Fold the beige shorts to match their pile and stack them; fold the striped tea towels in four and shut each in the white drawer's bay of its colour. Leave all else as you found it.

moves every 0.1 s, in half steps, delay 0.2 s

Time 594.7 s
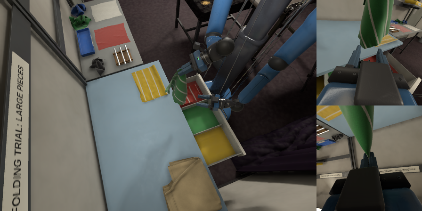C566 R520658364420558486518500402006e577670437 L555720356405517526526500597048e662673390

hold
hold
hold
hold
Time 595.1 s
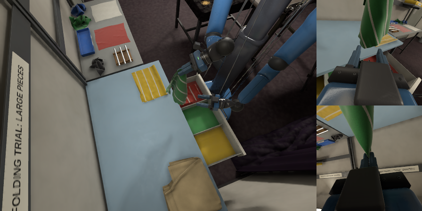C566 R520658364420558485518500402006e577670438 L555720356405517525526500597048e662673390

hold
hold
hold
hold
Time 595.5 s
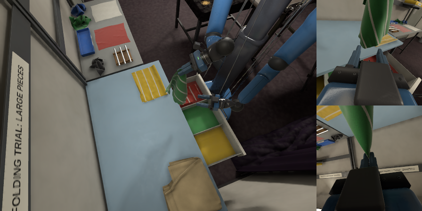C566 R520658364420558485518500402006e577670438 L555720356405517525526500597048e662673390

hold
hold
hold
hold
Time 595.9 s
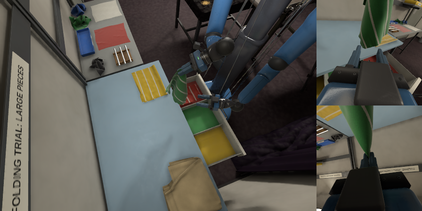C566 R520658364420558485518500402006e577670438 L555720356405517525526500597048e662673390

hold
hold
hold
hold
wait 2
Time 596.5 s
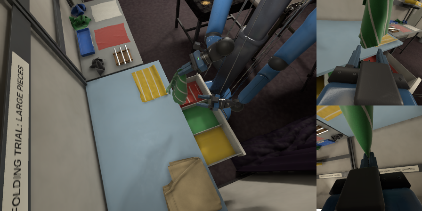C566 R520658364420558485518500402006e577670438 L555720356405517525526500597048e662673390

hold
hold
hold
hold
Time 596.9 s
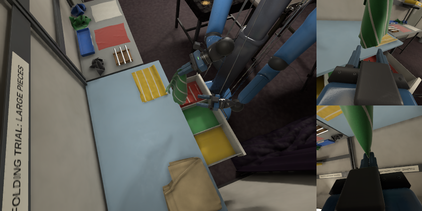C566 R520658364420558485518500402006e577670438 L555720356405517525526500597048e662673390

hold
hold
hold
hold
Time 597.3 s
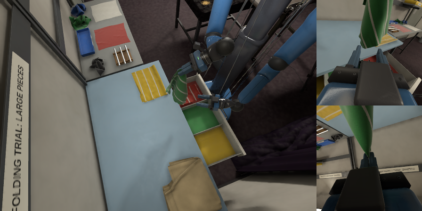C566 R520658364420558485518500402006e577670438 L555720356405517526526500597048e662673390

hold
hold
hold
hold
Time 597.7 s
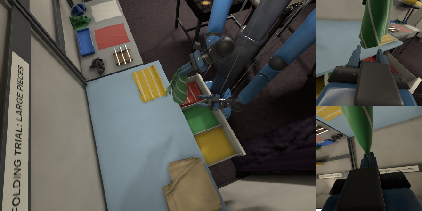C566 R520658364420558485518500402006e577670438 L555720356405517525526500597048e662673390

hold
hold
hold
hold
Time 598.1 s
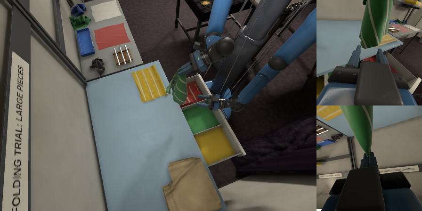C566 R520658364420558485518500402006e577670438 L555720356405517526526500597048e662673390

hold
hold
hold
hold
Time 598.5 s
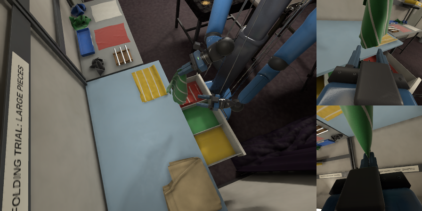C566 R520658364420558485518500402006e577670438 L555720356405517525526500597048e662673390

hold
hold
hold
hold
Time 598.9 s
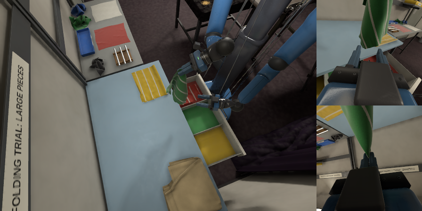C566 R520658364420558486518500402006e577670438 L555720356405517525526500597048e662673390

hold
hold
hold
hold
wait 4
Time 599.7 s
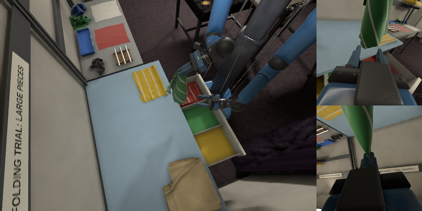C566 R520658364420558485518500402006e577670438 L555720356405517525526500597048e662673390

hold
hold
hold
hold
hold
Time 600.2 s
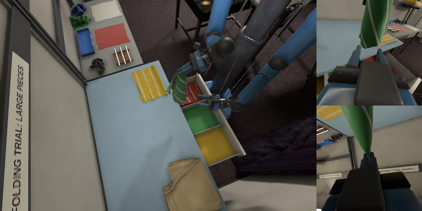C566 R520658364420558485518500402006e577670438 L555720356405517525526500597048e662673390

hold
hold
hold
hold
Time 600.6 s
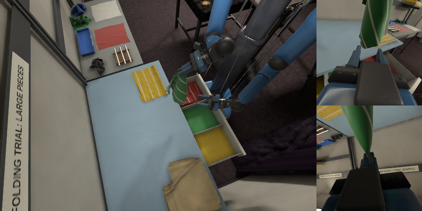C566 R520658364420558485518500402006e577670438 L555720356405517525526500597048e662673390

hold
hold
hold
hold
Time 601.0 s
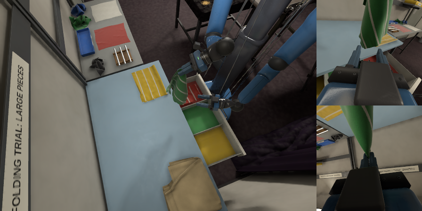C566 R520658364420558485518500402006e577670438 L555720356405517525526500597048e662673390

hold
hold
hold
hold
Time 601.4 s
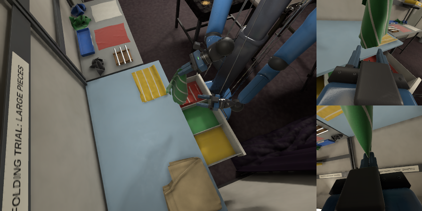C566 R520658364420558485518500402006e577670438 L555720356405517526526500597048e662673390

hold
hold
hold
hold
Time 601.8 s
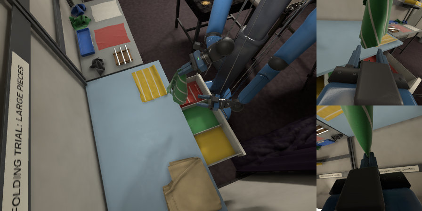C566 R520658364420558485518500402006e577670438 L555720356405517525526500597048e662673390

R499500498500502500500
R497500499497504499500
R496500497495508498500
R495502496492510498500
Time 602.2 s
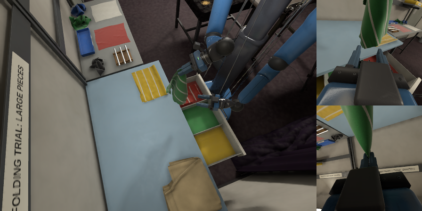C566 R520658364420558486517500402006e577670437 L555720356405517526526500597048e662673390

R493504495487514498500
R493504495486516496500
R492504493485518497500
R490506494484520495500
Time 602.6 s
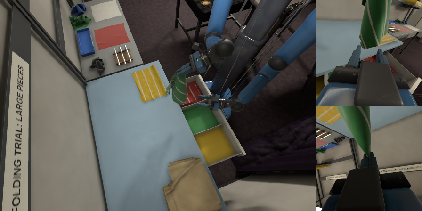C566 R518659363420558489508492401006e576669435 L555720356405517525526500597048e662673390

R490504494484520495500
R491504491484520495500
R491506491484520495500
R492506493482520496500
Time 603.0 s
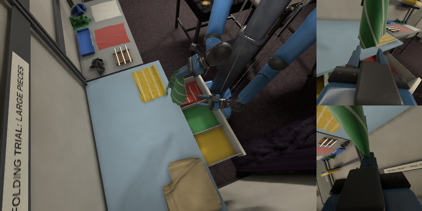C566 R517660362420560493494481402006e575668432 L555720356405517525526500597048e662673390

R490506494482520496500
R489506492484520495500
R491504491484520495500
R492504493482520496500
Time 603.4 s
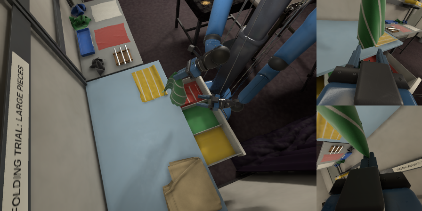C566 R514661360422562497478469408006e574667428 L555720356405517525526500597048e662673390

R490506494482520496500
R489506492484520495500
R491504491484520495500
R492506493484520495500
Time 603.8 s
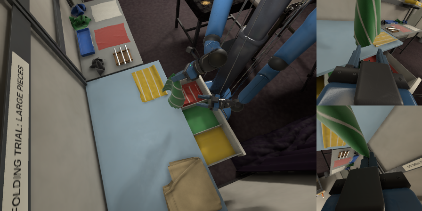C566 R512663358424565501463458417006e572665425 L555720356405517525526500597048e662673390

R489506492482520496500
R489504492482520496500
R492504493482518496500
R492506493482518496500
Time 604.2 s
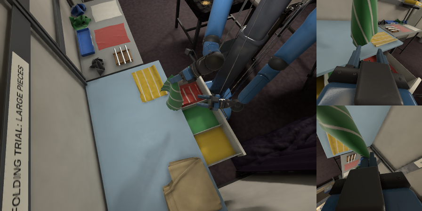C566 R510664356427568505449450430006e570663421 L555720356405517525526500597048e662673390

R490506494484520495500
R490504494484518495500
R492504493486516496500
R493504495489516497500
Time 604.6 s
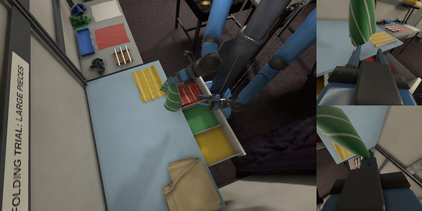C566 R508665355430571506438443446006e568662419 L555720356405517525526500597048e662673390

R495502496489512497500
R497500495490510499500
R496500497493506499500
R497500499497504499500
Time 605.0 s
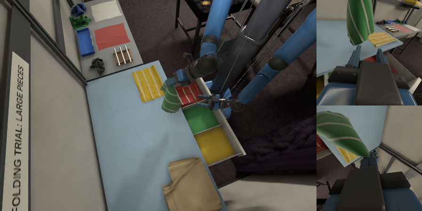C566 R506666354433574507431441459006e566661417 L555720356405517525526500597048e662673390

hold
R500500500
hold
hold
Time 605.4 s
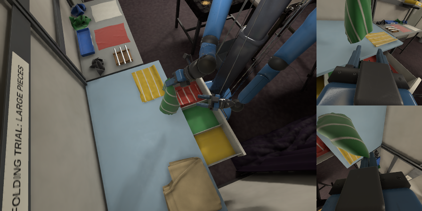C566 R505666353433574508429440464006e566660416 L555720356405517525526500597048e662673390

hold
hold
hold
hold
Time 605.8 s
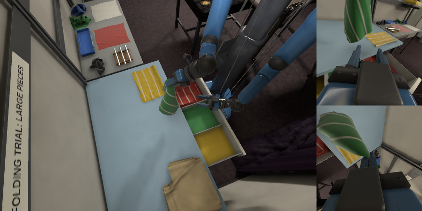C566 R505667353433574508429440464006e566660416 L555720356405517526526500597048e662673390

hold
hold
hold
hold
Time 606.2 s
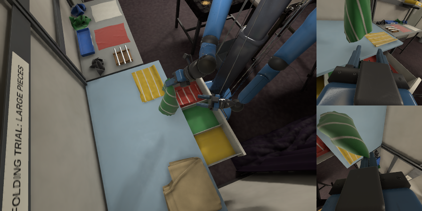C566 R505667353433574508429440464006e566660416 L555720356405517526526500597048e662673390

hold
hold
hold
hold
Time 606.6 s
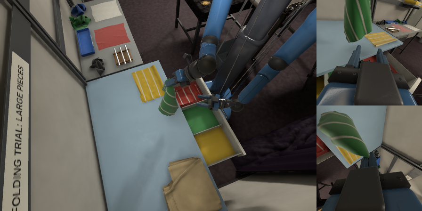C566 R506667353434575508428440464006e566660416 L555720356405517526526500597048e662673390

hold
hold
hold
hold
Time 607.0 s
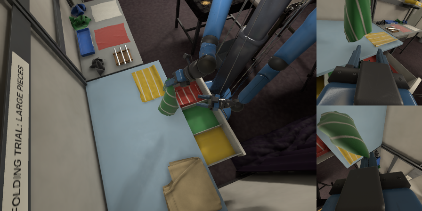C566 R505667353433574508429440464006e566660416 L555720356405517526526500597048e662673390

hold
hold
hold
hold
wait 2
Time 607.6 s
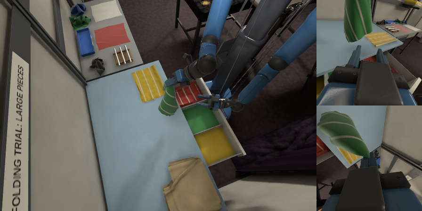C566 R505667353434574508429440464006e566660416 L555720356405517526526500597048e662673390

hold
hold
hold
hold
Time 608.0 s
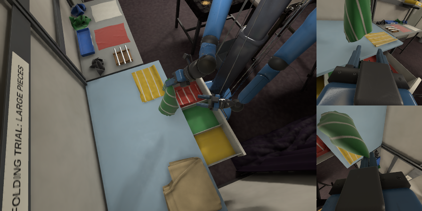C566 R505667353433574508429440464006e566660416 L555720356405517526526500597048e662673390

hold
hold
hold
hold
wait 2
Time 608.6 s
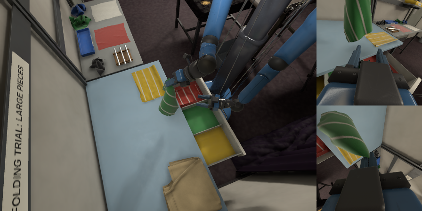C566 R505667353433574508429440464006e566660416 L555720356405517526526500597048e662673390

hold
hold
hold
hold
hold
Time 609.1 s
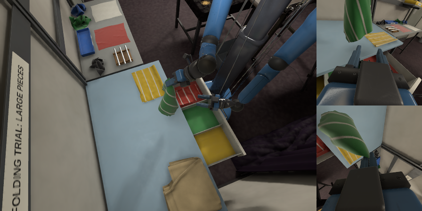C566 R505667353433574508429440464006e566660416 L555720356405517525526500597048e662673390

hold
hold
hold
hold
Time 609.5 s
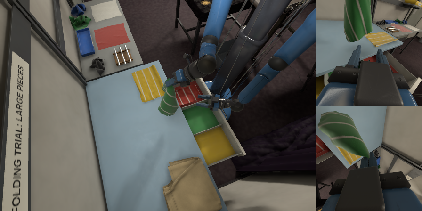C566 R505667353433574508429440464006e566660416 L555720356405517526526500597048e662673390

hold
hold
hold
hold
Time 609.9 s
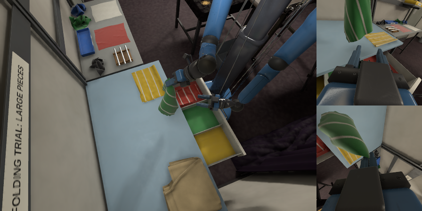C566 R505667353433574508429440464006e566660416 L555720356405517525526500597048e662673390

hold
hold
hold
hold
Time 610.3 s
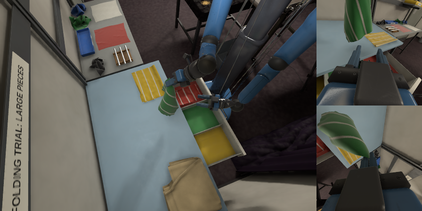C566 R505667353434574508429440464006e566660416 L555720356405517526526500597048e662673390

hold
hold
hold
hold
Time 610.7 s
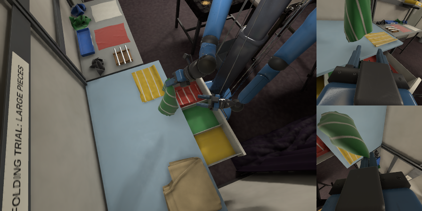C566 R505667353433574508429440464006e566660416 L555720356405517526526500597048e662673390

hold
hold
hold
hold
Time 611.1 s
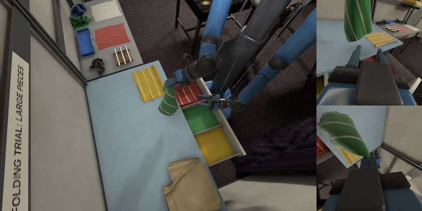C566 R505667353434574508429440464006e566660416 L555720356405517525526500597048e662673390

hold
hold
hold
hold
hold
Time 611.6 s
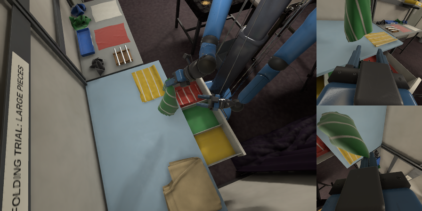C566 R505667353433574508429440464006e566660416 L555720356405517526526500597048e662673390

hold
hold
hold
hold
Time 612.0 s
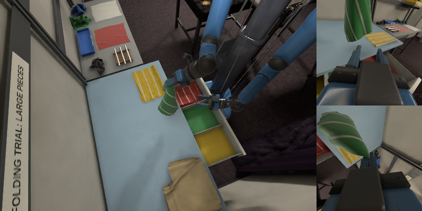C566 R505667353433574508429440464006e566660416 L555720356405517525526500597048e662673390

hold
hold
hold
hold
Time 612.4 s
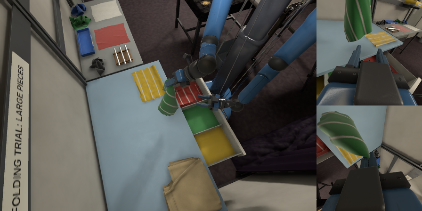C566 R505667353433574508429440464006e566660416 L555720356405517526526500597048e662673390

hold
hold
hold
hold
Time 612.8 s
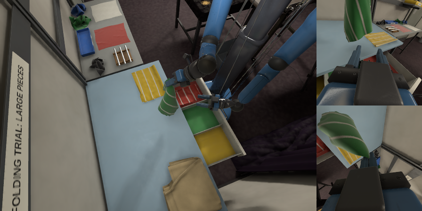C566 R505667353433574508429440464006e566660416 L555720356405517526526500597048e662673390

hold
hold
hold
hold
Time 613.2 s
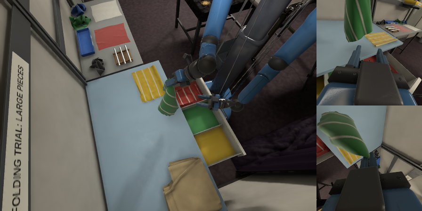C566 R505667353434574508429440464006e566660416 L555720356405517525526500597048e662673390

hold
hold
hold
hold
hold
